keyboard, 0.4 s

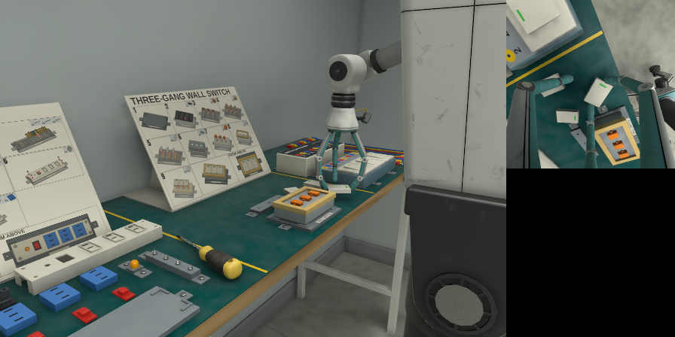R 224 323 1004, 0 100 0, -4 0 -100, 69, tips 0 -47 199, 33 19 200, -33 20 200. Base. Camera 359, 0 27 96, 100 -1 0

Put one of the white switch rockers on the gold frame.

> a14 r32 s18 q23 x15
